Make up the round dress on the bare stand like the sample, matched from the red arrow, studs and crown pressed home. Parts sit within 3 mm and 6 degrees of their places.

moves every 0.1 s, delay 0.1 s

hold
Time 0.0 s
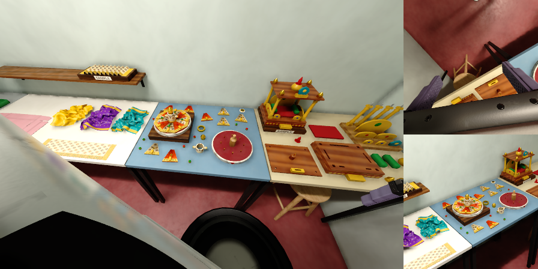C548 R608583267501600500412501547110e567541188

Re503505500
Re507514500
hold
hold
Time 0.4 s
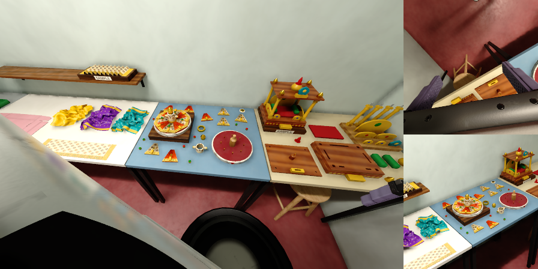C548 R608583267501600500412500547110e568544188

hold
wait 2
B501500502
B505501512
B512502528
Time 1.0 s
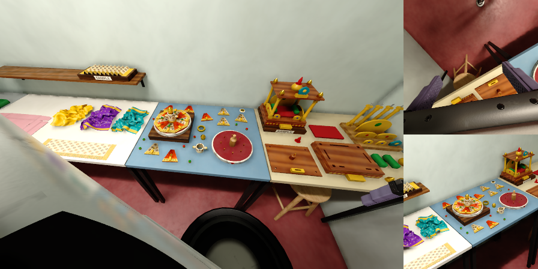C548 R608583267501600500412500547110e569545189

B519503544
B524504556
B527505564
B529506568
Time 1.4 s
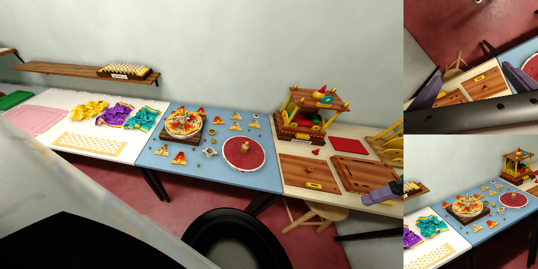C548 R608583267500600500412500547110e569545192

B528506566
B525505560
B521504550
B515502536
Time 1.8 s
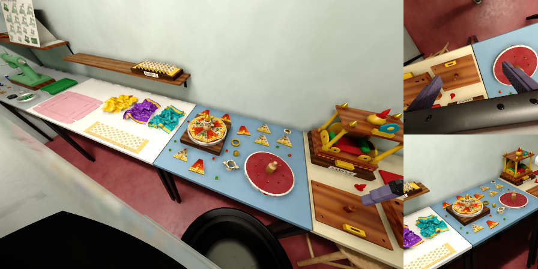C548 R608583267501600500412501547110e569545190

B508501519
hold
hold
hold
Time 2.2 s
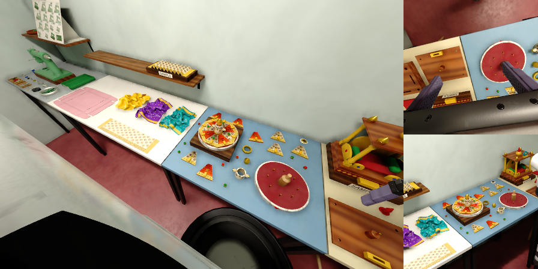C548 R608583267501600500412501547110e569545188

hold
hold
R495499503500497500460
R488499507500492501460
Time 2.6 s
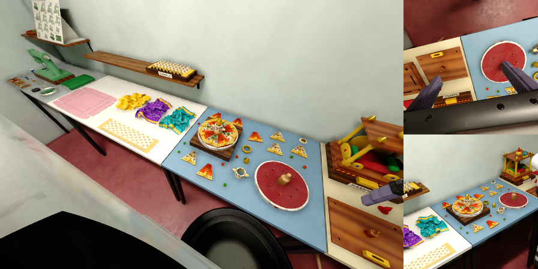C548 R608583267501600500412500547110e569545188

R478503514500484501460
R469509520500477500500e507506505
R461514524500473500500e509507507
R457516525500471500460e512509510
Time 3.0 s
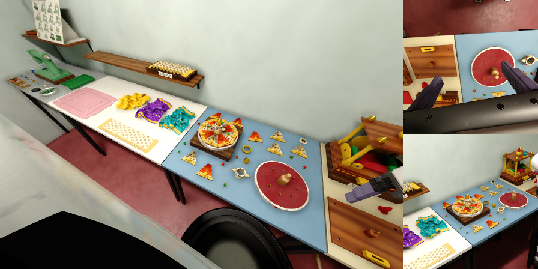C548 R597585274500600500402500522093e571547190

R457517526500470501460e515510514
R457518526500470501460e517510518
R457519526501470501469e518511521
R457519526501470501500e520511526
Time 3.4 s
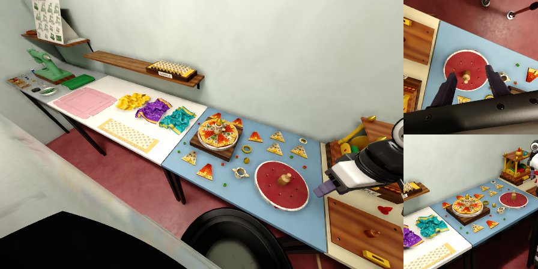C548 R581591283500600499401500484046e577550195

R458519526500470501500e522510532
R458519526500470500500e522509537
R458520526500470500500e521508541
R458520525500470501500e519507545
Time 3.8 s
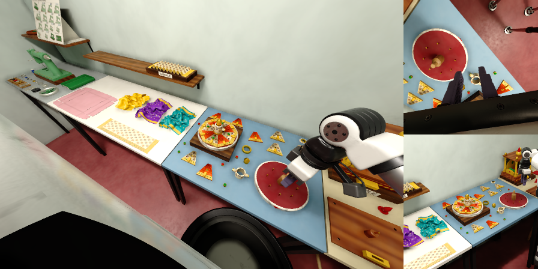C548 R563600295500600500418500442029e585554209

R458520526501470501500e517507549
R458520526501470501500e514506554
R458520526500471500500e512505558
R459520525500471500500e507507561
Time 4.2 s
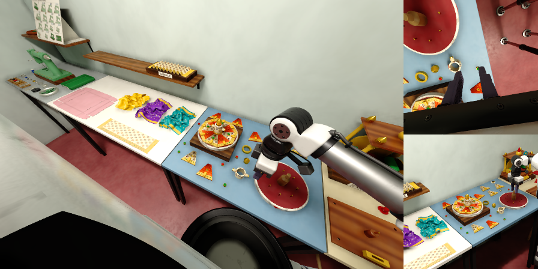C548 R543610307500600500457500410029e594557237

R458520525500470501500e503509562
R459520526501470501500e498510562
R459521526501471500500e493511564
R459521526501471500500e488512563
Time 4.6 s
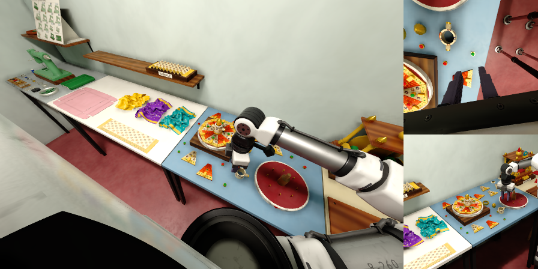C548 R527617317500600499494499400029e594560257

R458521526501470501500e483511560
R459521526500470501500e480512557
R459521526500471500500e475512556
R459522526501471500500e472512552
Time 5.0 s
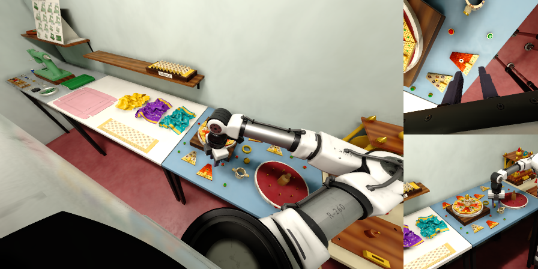C548 R507628330500600499542499409029e584566290

R459522526501470501500e470515547
R460521526501471501500e468513543
R462521524501473501500e467512538
R466520522501476500500
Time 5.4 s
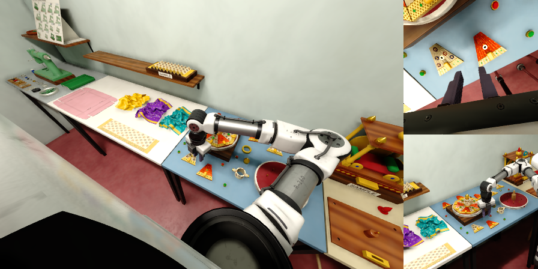C548 R489638341500600500576499435029e570572308

R475515516500482500500
R485509509500489501500
R494505504
R499502501501499500500
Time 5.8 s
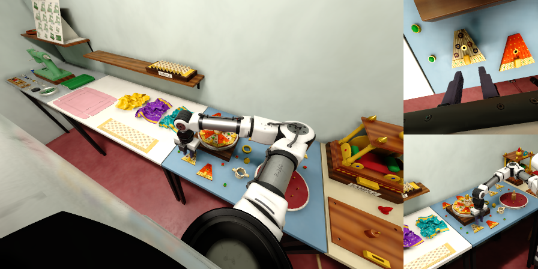C548 R480643346500600499589499454029e564574315

R500500500
hold
R500500501
R501504503
